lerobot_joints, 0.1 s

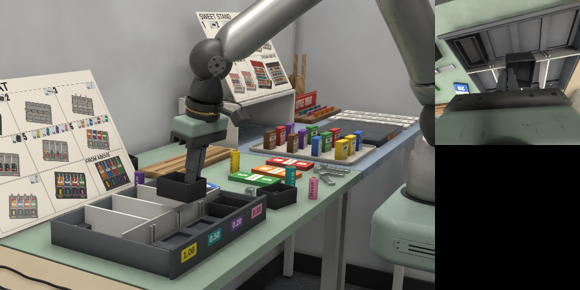R joints -57 28 -13 100 -2 46 54, 425 378 107, 17 -2 -99, 11 99 0, 2. Torso joints 449. Base. Camera -153 1290 415, 49 -84 -22, -86 -50 2
{"j1.pos": -57.5, "j2.pos": 28.1, "j3.pos": -12.7, "j4.pos": 100.4, "j5.pos": -2.4, "j6.pos": 46.1, "j7.pos": 54.3, "grip.pos": 2, "t1.pos": 449.1, "forward.pos": 0.0, "left.pos": 0.0, "turn_left.pos": 0.0}

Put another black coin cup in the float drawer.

{"j1.pos": -60.8, "j2.pos": 29.0, "j3.pos": -11.1, "j4.pos": 100.0, "j5.pos": -3.4, "j6.pos": 45.5, "j7.pos": 55.2, "grip.pos": 0, "t1.pos": 449.1, "forward.pos": 0.0, "left.pos": 0.0, "turn_left.pos": 0.0}
